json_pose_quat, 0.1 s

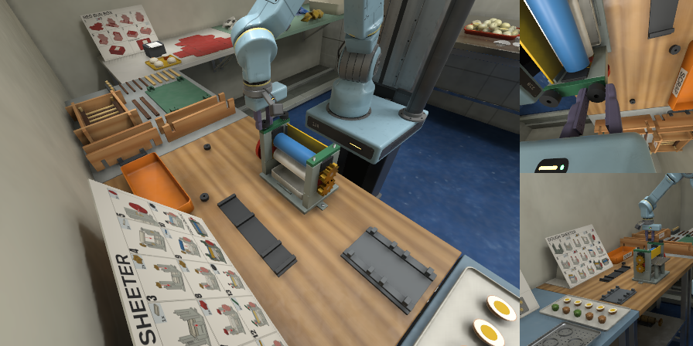R 502 21 198, -1 1 -100, 100 0 -1, 25. Base. Camera 815 449 539, -41 -59 -70, -78 62 -6
{"arm": {"position": [0.502, 0.021, 0.198], "rotation": [0.006, -0.706, -0.708, -0.002], "gripper": 0.025}, "base": [0.000, 0.000, 0.000]}

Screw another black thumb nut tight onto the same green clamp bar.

{"arm": {"position": [0.501, 0.019, 0.198], "rotation": [0.008, -0.861, -0.509, 0.000], "gripper": 0.000}}
